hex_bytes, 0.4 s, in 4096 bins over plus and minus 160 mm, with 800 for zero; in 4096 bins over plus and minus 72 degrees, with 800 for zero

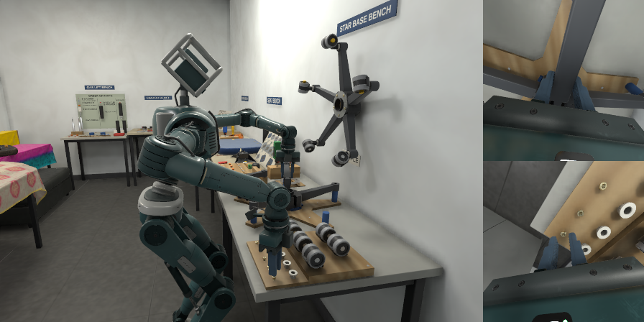R 89 461 685, 1 100 0, 48 -1 88, 20. L 219 385 1321, 0 100 -1, 99 0 -11, 33. Base. Camera 500, 0 23 97, 100 0 0

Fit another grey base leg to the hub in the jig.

800800800800800800D057DF7FB86C800800800FD9800800800
